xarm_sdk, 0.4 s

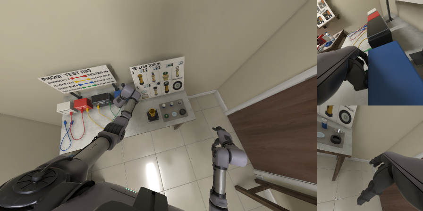R 381 -327 132, 0 0 -100, 100 0 0, 96, tips 15 -12 123, 26 105 124, 5 106 125, -16 106 122, -40 102 103. L 451 431 33, 10 10 -99, 75 -67 0, 0, tips 11 -38 107, 22 -54 109, 5 -45 63, -12 -43 55, -28 -40 50. Base. Head 17 69. Camera 213 16 876, 35 11 -93, 30 -96 0
right.set_servo_cartesian([380.9, -326.5, 131.7, -179.9, 0.0, 90.0])
right.set_gripper_position(850)
right.move_thumb(15.0, -12.0, 123.1)
right.move_index(25.9, 105.4, 124.4)
right.move_middle(5.0, 106.2, 125.3)
right.move_ring(-16.1, 106.2, 121.7)
right.move_little(-39.7, 102.0, 103.2)
left.set_servo_cartesian([451.0, 431.1, 33.3, 179.7, -8.0, 48.3])
left.set_gripper_position(0)
left.move_thumb(10.9, -38.0, 106.7)
left.move_index(21.5, -54.3, 109.3)
left.move_middle(5.0, -44.9, 62.8)
left.move_ring(-11.8, -43.2, 55.4)
left.move_little(-27.8, -40.3, 50.5)
base.move(0.0, 0.0, 0.0)
head.move(17.2, 68.6)

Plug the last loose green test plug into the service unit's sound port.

right.set_servo_cartesian([382.8, -325.4, 132.2, -179.9, 0.0, 90.0])
right.move_thumb(15.0, -11.9, 123.1)
left.set_servo_cartesian([461.5, 430.3, 36.8, 179.8, -8.2, 50.2])
left.move_thumb(20.0, -53.1, 97.7)
left.move_index(20.5, -39.4, 98.9)
left.move_middle(5.0, -44.8, 62.9)
left.move_ring(-11.6, -42.6, 55.6)
left.move_little(-27.4, -39.7, 51.0)
base.move(-0.1, 0.0, 0.0)
